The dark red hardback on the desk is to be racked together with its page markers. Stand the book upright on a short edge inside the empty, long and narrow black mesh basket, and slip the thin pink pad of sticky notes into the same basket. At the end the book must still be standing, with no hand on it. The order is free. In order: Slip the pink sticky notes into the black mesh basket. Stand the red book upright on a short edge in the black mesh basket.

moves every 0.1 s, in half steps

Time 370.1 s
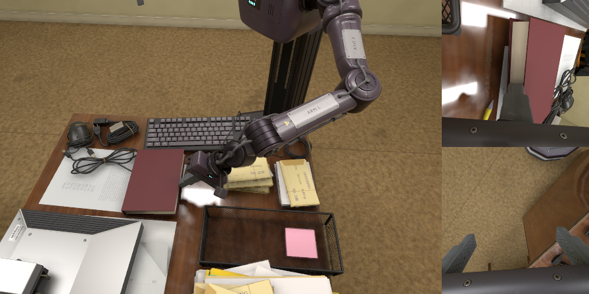C549 R424622522500600500567500426110e462548587 L474687378426568503432426503004e589629413

L499494502499500502500
L500496502
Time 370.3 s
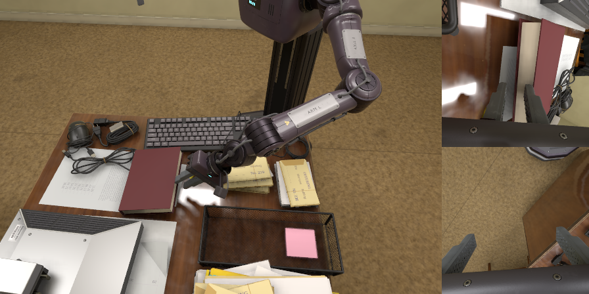C549 R424622522500600500567500426110e462548587 L474687378426567503433426503024e590629413

hold
L500494502
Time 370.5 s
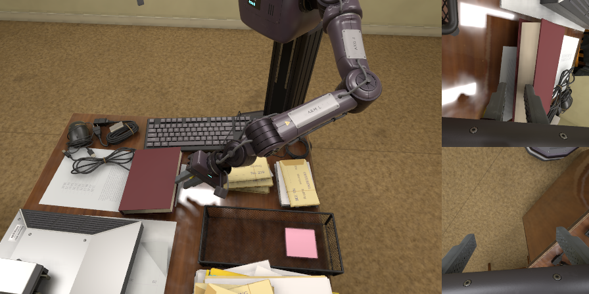C549 R424622522500600500567500426110e462548587 L474687377426567503433426503024e590629413

L495486503500500502500
L486476503501500504500
